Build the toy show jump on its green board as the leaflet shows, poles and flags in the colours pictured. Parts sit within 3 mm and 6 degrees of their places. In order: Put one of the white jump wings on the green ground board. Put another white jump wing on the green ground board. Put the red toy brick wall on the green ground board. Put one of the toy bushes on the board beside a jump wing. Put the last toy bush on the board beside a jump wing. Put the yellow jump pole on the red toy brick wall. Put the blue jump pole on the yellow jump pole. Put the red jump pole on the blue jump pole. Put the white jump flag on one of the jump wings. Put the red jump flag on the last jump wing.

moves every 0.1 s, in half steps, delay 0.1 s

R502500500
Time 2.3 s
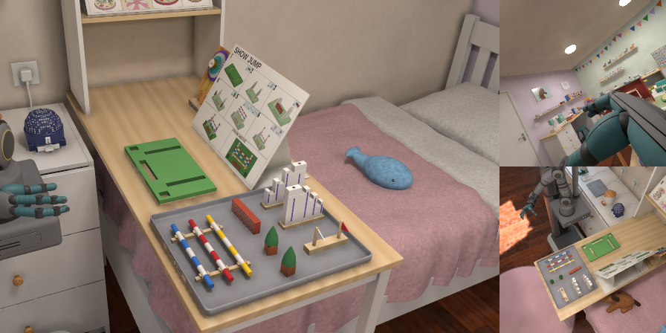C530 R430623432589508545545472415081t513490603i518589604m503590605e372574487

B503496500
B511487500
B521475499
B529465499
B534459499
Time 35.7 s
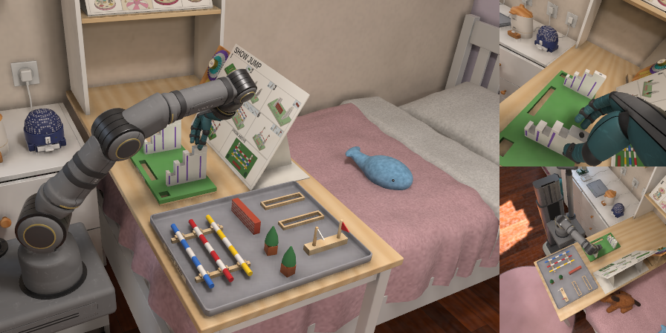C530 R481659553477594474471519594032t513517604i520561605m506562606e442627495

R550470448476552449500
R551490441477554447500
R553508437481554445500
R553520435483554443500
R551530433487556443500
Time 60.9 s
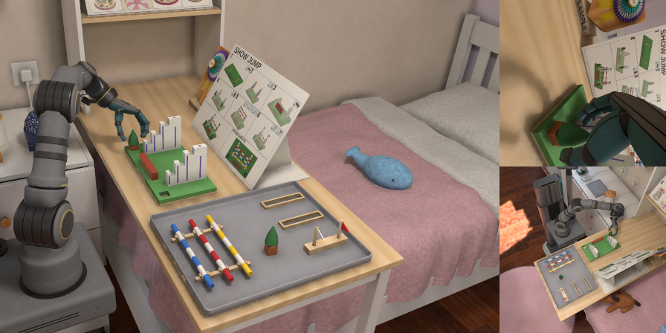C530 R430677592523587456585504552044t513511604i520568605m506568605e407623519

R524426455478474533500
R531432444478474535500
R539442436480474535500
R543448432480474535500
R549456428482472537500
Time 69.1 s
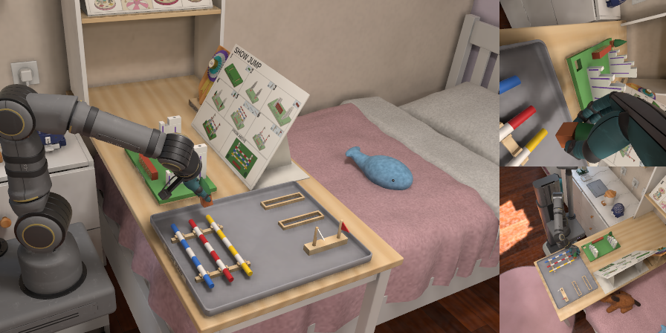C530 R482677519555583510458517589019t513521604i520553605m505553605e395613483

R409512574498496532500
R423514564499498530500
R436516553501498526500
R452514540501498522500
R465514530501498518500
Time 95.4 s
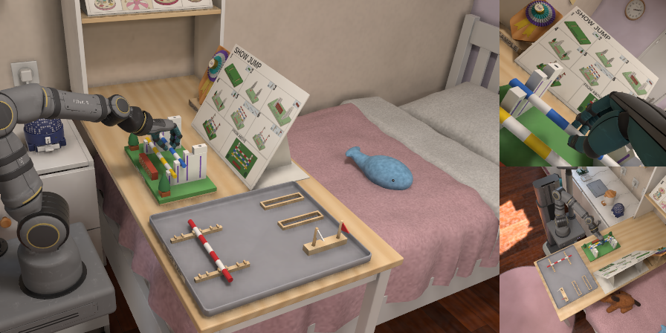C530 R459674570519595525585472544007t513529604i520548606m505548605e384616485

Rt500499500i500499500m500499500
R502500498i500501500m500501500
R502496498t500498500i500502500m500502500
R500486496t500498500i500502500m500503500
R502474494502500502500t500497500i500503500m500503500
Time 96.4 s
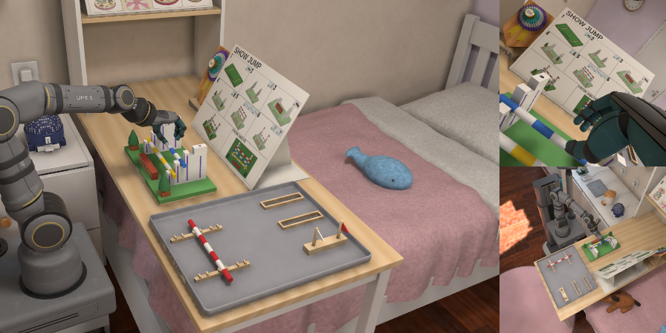C530 R461666568509595529589479541023t512522604i520557606m505557605e388615480

R574466452516508547500
R577474440516508545500
R581482426516508545500
R582492408516508543500
R581500390514508539500
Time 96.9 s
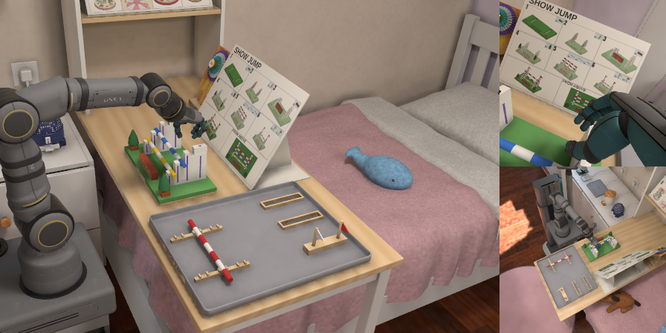C530 R475659557478589540594508534024t512521604i520558605m505558605e400613481

R574508376511506529500
R564514369507506520500
R550520365504502506500
R540524364500500494500
R529528360495498480500
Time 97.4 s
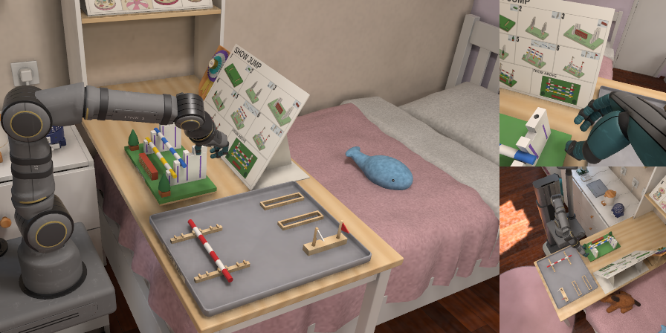C530 R487660532466582546593520532024t512521604i520558605m505558605e405613482

R519532361491496470500
R512534367488494463500
R504536374486494459500
R498536382486492455500
R495536392486492455500
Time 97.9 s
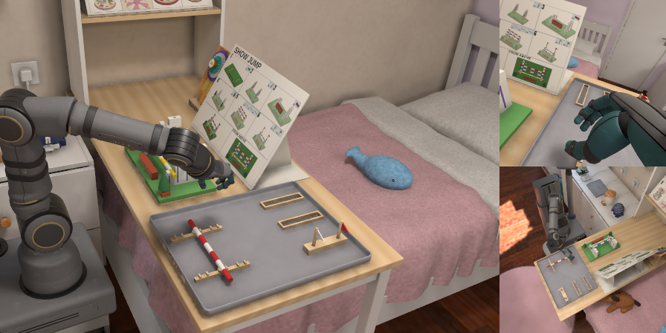C530 R491667505485590540594501534024t512521604i520558605m505558605e398613477

R491536400486492455500
R490538406486492455500
R490536418486492459500
R491536432486494463500
R494532452489496471500
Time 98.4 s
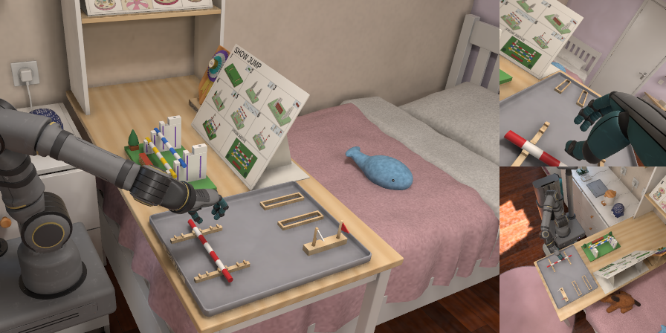C530 R490673486512594532588475540024t512521604i520558605m505558605e390616470

R496528468491496478500
hold
R504512492498498494500
hold
hold
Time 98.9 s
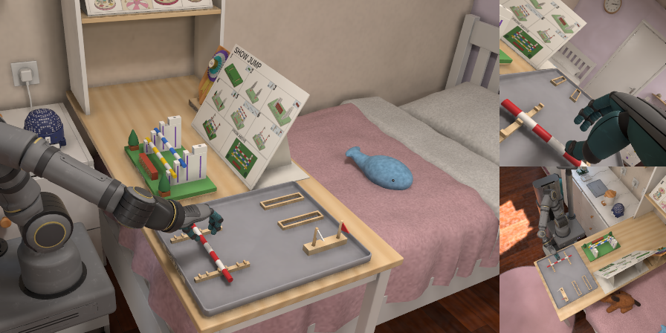C530 R489677481523593528583466544024t512521604i520558605m505558605e387617467

hold
hold
R508518502500500504500t500501500i500501500
R514536505500498508500t501505499i500499500m500497499
R516552509500498504500t500501500m500498500
R517560511500500496500t500502500i499500500m500499500
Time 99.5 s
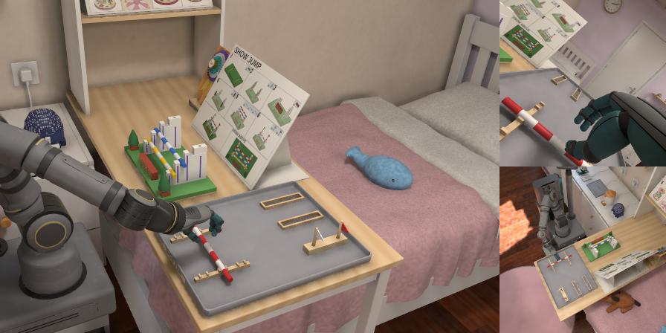C530 R490680481521593529584468544021t513524604i520558605m505556605e391616467

R512556507t500505499i499498500m500498499
R510546506498502496500t500499500i500501500m500499500
R506530504t500503500i500498500m500498500
Rt500496501i501499500m500501501
hold
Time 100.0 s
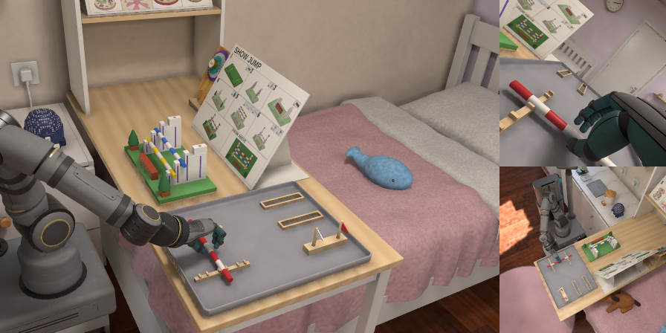C530 R491689483524593528583466544017t513525604i520557605m505554605e394616465

R506506498
Rm500501500
hold
hold
Rt500505500i500496500m500495500
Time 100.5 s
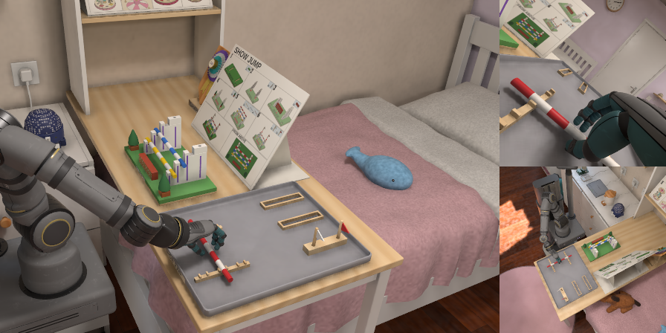C530 R491689483524593527583466544021t513522604i520556605m505556605e395616465

hold
Rt500505500m500495500
Rt500504500i500496500m500495500
Rt500504500i500496500m500495500
Rt500504500m500499500
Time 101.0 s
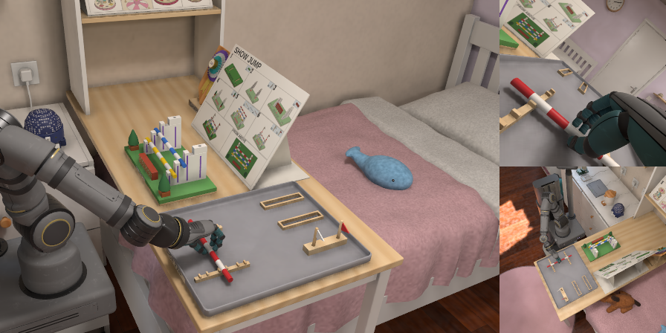C530 R491689483524593527583466544010t513528605i521550605m506550606e395616465

Rt500501500i499500500m500498499
Rt500505498i499499499m500496498
Rt501510496i499496498m499493497
Rt501512495i499494498
R504496500t501511496i499495499m499493497
R504480500
R506460506504502508500
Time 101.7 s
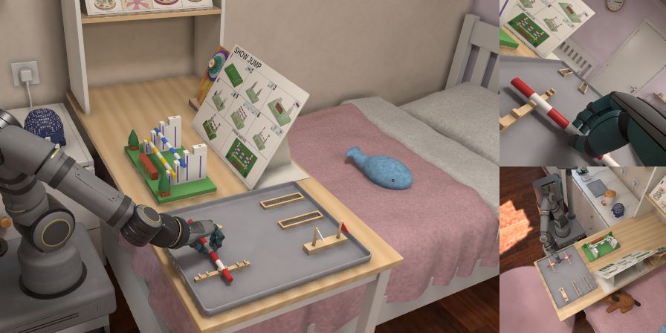C530 R491689483524593527583466544007t513530604i520550605m505550606e394616465

R509442516507506520500
R512434531510508532500
R512436549512512541500
R513440565512512545500
R512444578512514547500
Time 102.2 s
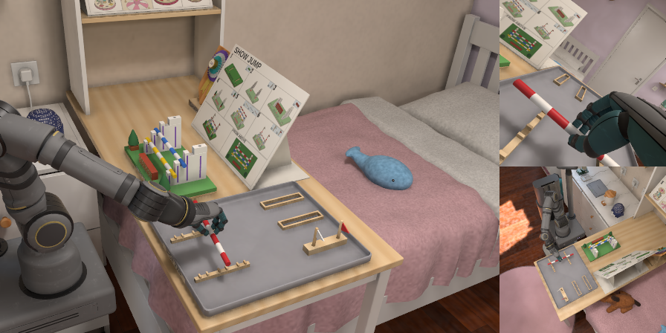C530 R492677489509594532590479538007t513530604i520550605m505549606e395614473

R510448586514514547500
R509452596514514547500
R503454608514514547500
R500454620512512543500
R492456629512510537500
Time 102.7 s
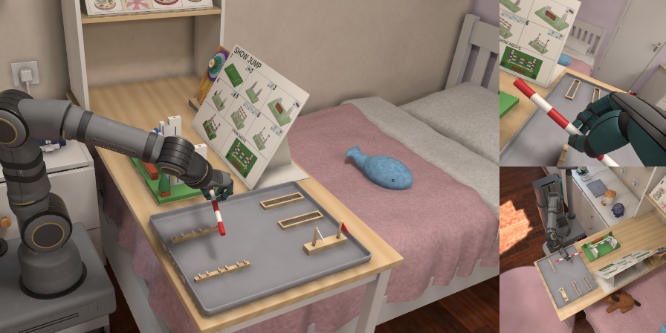C530 R492666508482590540595507529007t513530604i520550605m505549606e401613479

R484458633509508530500
R476462635t500510497
R468464636502502506500
R460468636500498492500
R450472635497494480500
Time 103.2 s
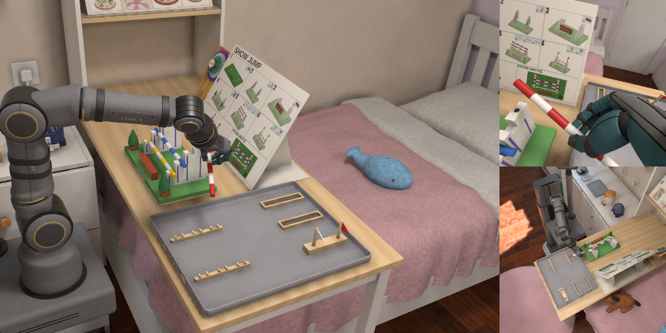C530 R487658535470585544595520526007t513530604i520550605m505549606e403613482

R444478627494492468500
R440484617490490460500
R439490603490488456500
R438496589488486455500
R440504577490486452500
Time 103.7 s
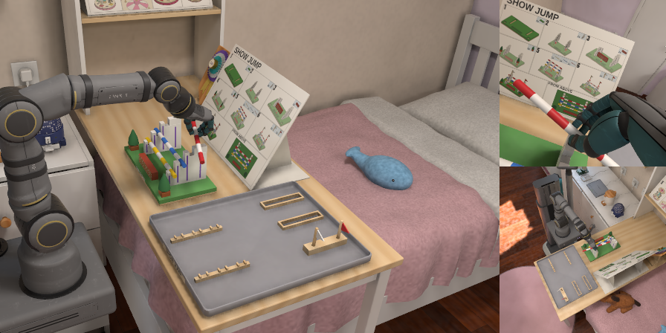C530 R476654559488592537595500531007t513529604i520550605m505549606e397613481

R441512567488486453500
R445522555488486455500
R450532542488488457500
R461536530490488462500
R477538517493492474500t499510497
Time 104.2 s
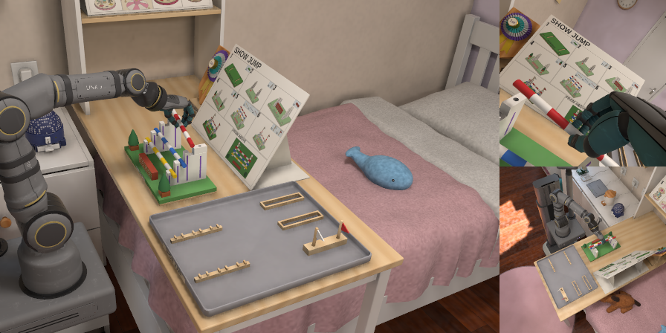C530 R465658571516594529588473540007t513529604i520550605m505549606e390614481

R490530506497494484500
hold
R502508500500498498500
hold
hold
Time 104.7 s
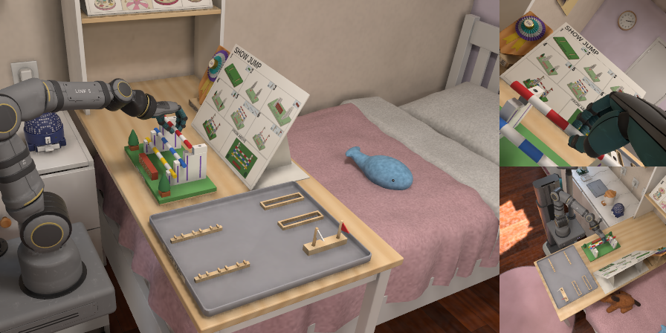C530 R463662572524593528583466544007t512529604i520549605m505549606e387615482

hold
hold
hold
R504500498
R504498498
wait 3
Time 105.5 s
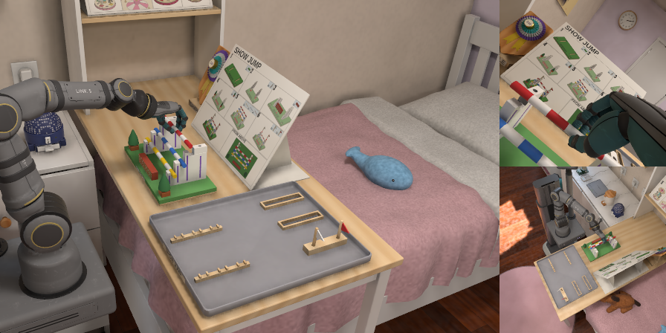C530 R463662572523593528583466544007t512529604i520549605m505549606e388615482

hold
R504504498504498502500
R504506498508498504500
R506508498508498504500
R506508500506498504500
R508512500
